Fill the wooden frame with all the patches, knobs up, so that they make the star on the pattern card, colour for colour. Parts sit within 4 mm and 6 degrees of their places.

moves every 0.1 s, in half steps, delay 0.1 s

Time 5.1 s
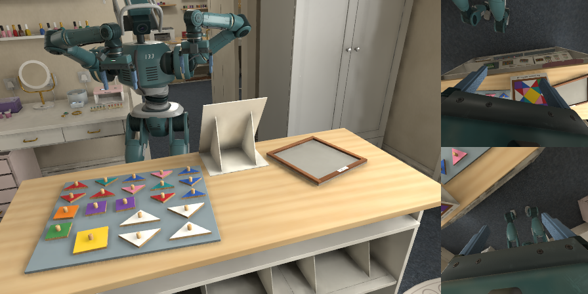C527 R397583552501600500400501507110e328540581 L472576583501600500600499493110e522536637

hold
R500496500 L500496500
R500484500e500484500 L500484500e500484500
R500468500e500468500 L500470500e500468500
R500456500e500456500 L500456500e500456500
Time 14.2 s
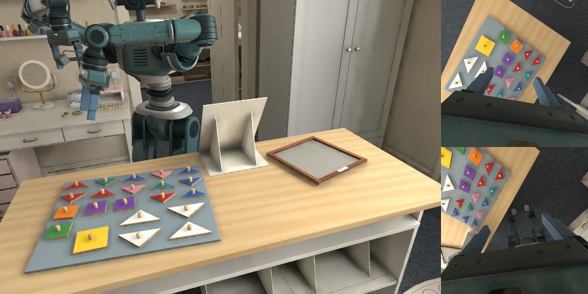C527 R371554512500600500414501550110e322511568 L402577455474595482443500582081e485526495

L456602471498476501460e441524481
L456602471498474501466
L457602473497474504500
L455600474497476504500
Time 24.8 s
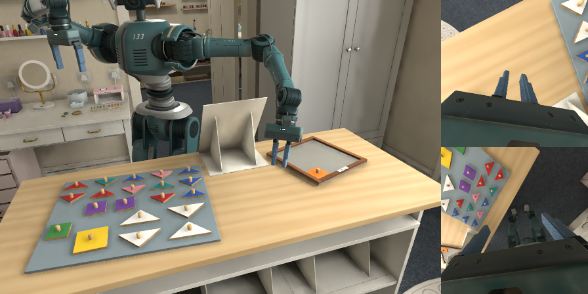C527 R371554512501600500414501550110e322511568 L539625460480591463411498545024e539549551

L387498454493536504500e489508456
L385504460493536504500e485506454
L383510463494536505500
L383512468495534507500
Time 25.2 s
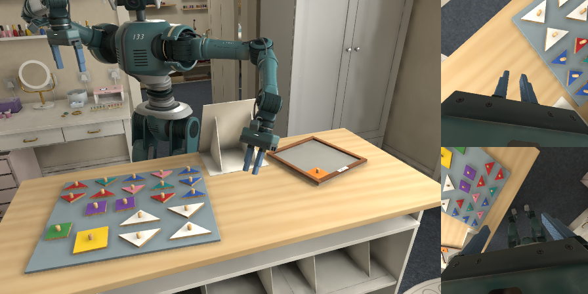C527 R371554512501600500414501550110e322511568 L516625451468588466425499566024e537550542

L384518474495534507500
L382520480495534507500
L383522486496534505500
L383524490497532504500
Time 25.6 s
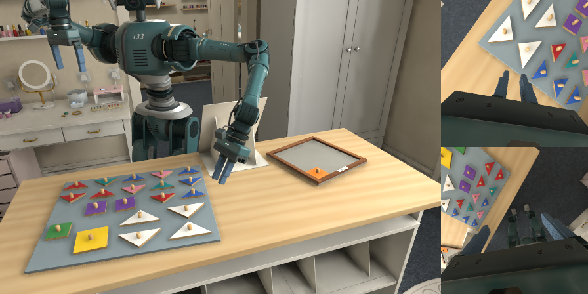C527 R371554512501600500414501550110e322511568 L491628446456585472444498583024e532551529

L382524493499532503500
L381522496499532503500
L383522499498532501500e447504435
L383522504500530500500e440502436
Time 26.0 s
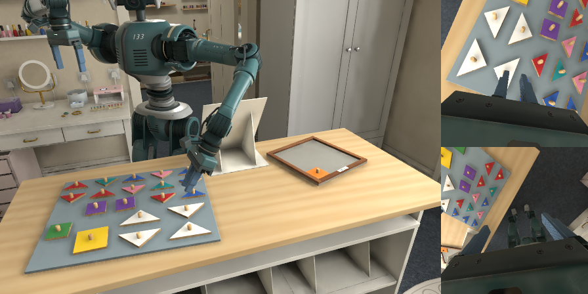C527 R371554512500600500414501550110e322511568 L466633444449584482465499594024e523551516

L384518505499530498500
L383516508501530497500
L385516512502528495500
L382516515501528493500
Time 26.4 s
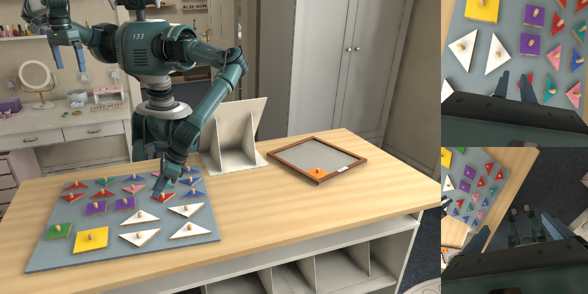C527 R371554512500600500414501550110e322511568 L442637446448585494486499599024e510552504

L387514515500526491500
L408510513499522494500e428498465
L434506511499516494500e445496476
L467502506
